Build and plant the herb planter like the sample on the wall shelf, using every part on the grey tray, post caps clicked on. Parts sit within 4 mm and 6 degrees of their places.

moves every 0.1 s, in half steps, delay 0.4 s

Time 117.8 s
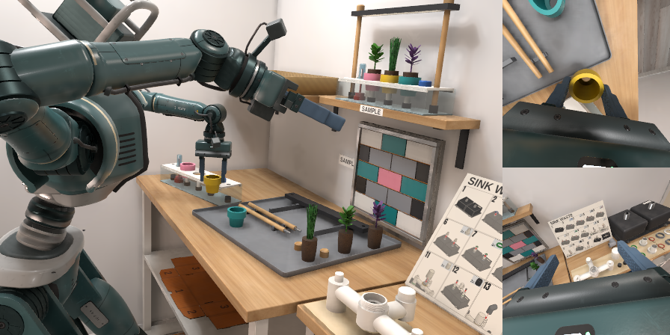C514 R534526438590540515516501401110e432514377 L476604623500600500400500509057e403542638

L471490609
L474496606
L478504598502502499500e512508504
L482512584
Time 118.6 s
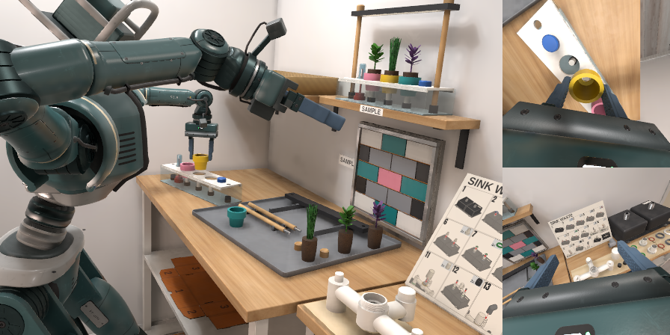C514 R534525438590540515516500401110e432514377 L462598668500600499400500509057e395541636

hold
hold
hold
L504506499
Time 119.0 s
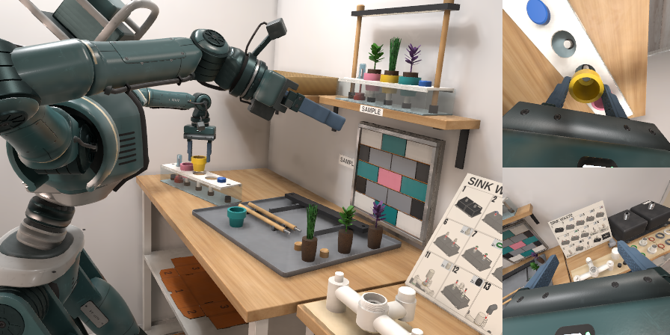C514 R534525438590540515516500401110e432514377 L460602677500600500400500510057e397541637

L506514498
L504516499
L500516500
L500520500
L500524500
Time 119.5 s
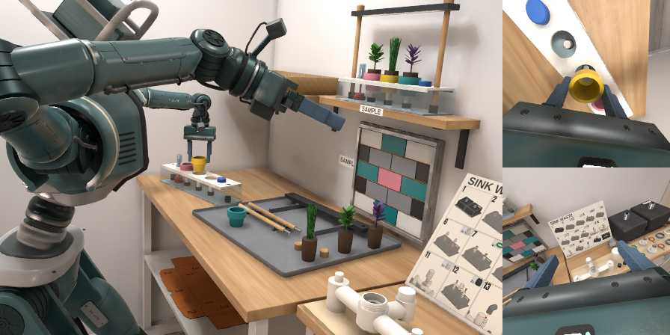C514 R534525438590540515516500401110e432514377 L460603677500600500400500510057e398541637

L500526500
L498526501
L500520500
L500510500
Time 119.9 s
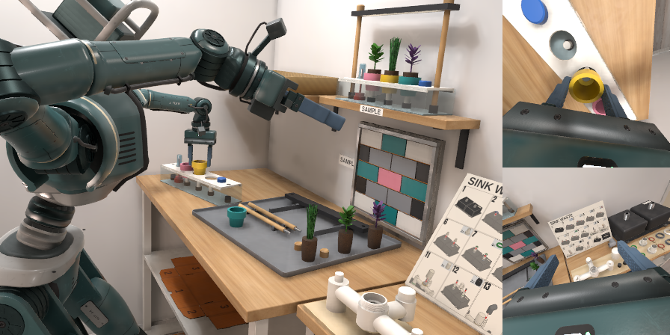C514 R534525438590540515516500401110e432514377 L461606677500600500400500510057e398541637

L500504500
hold
hold
L499502498500500500510
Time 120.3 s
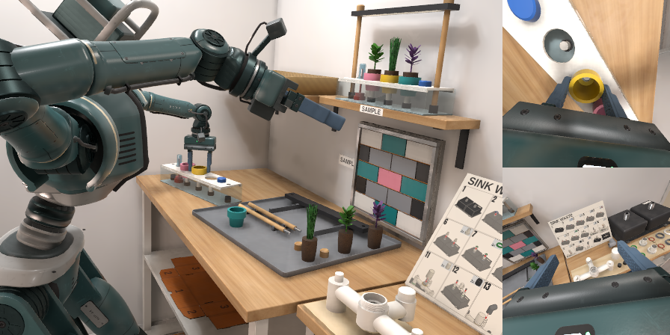C514 R534525438590540515516500401110e432514377 L461611677500600500400500510057e399542637

L500502500500500500509
L500500500
hold
hold
